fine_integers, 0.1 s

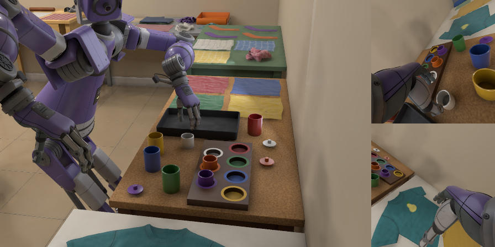R 228 -637 1119, 0 0 -100, 100 0 0, 96, tips 15 -12 123, 21 106 124, 4 106 125, -13 107 122. L 382 9 906, 0 0 -100, -70 71 0, 65, tips 15 -7 124, 23 -87 125, 6 -87 125, -10 -40 66. Base. Camera 613 -1281 1541, -16 88 -44, 99 17 -2
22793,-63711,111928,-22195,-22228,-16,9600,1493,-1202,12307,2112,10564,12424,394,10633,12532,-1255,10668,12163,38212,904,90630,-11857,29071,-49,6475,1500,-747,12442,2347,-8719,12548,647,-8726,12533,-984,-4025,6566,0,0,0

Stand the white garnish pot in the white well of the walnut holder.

22794,-63710,111933,-22196,-22228,-16,9600,1492,-1200,12307,2112,10562,12425,393,10631,12533,-1256,10666,12164,38213,905,88730,-11871,29058,-45,6503,1500,-647,12442,2349,-8710,12549,649,-8718,12555,-984,-4025,6666,-3,-6,1
